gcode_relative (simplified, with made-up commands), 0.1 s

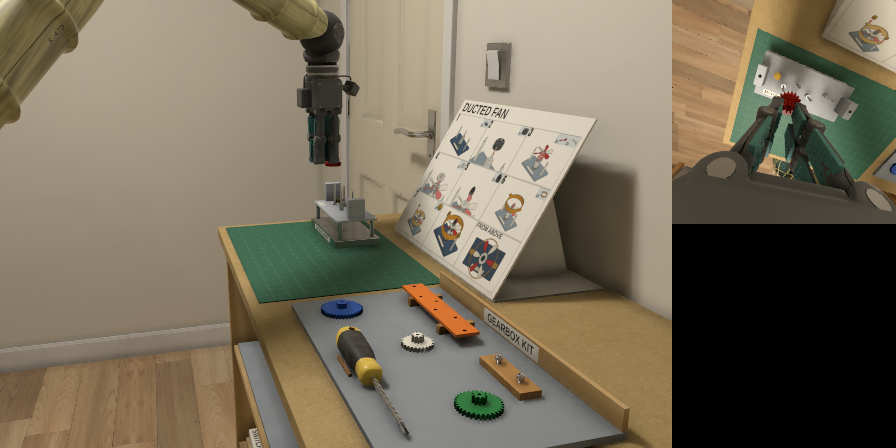R 920 -204 163, 1 0 -100, -61 -79 -1, 15. Base. Camera -169 -917 360, 82 52 -25, 53 -85 -1

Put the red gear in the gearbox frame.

G91 G1 X1.9 Y2.2 Z-0.3 A-0.1 B0.2 C0.5 S8.9
